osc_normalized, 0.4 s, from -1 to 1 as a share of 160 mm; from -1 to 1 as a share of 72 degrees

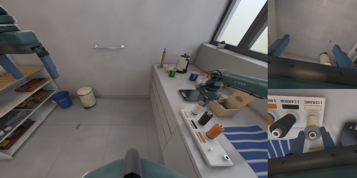R 529 -465 160, 0 0 -100, 96 26 0, 41. L 379 317 462, 0 0 -100, 0 100 0, 110. Base. Camera 115 -1 606, 79 -1 -62, -1 -100 0

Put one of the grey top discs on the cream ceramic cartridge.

[0.000, 0.000, 0.012, 0.000, 0.000, 0.000, 0.01, 0.000, 0.000, 0.000, 0.000, 0.000, 0.000, -1.00, 0.000, 0.000, 0.000]
